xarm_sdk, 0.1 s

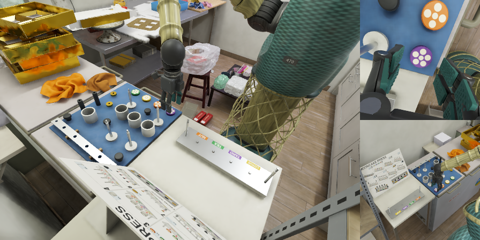R 655 -301 67, -1 0 -100, -100 -10 1, 60. Camera 1092 81 567, -56 -42 -72, -65 76 7
arm.set_servo_cartesian([655.0, -301.1, 66.8, 179.6, 0.1, -84.5])
arm.set_gripper_position(458)

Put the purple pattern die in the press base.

arm.set_servo_cartesian([654.2, -302.6, 44.3, 179.6, 0.0, -84.5])
arm.set_gripper_position(443)
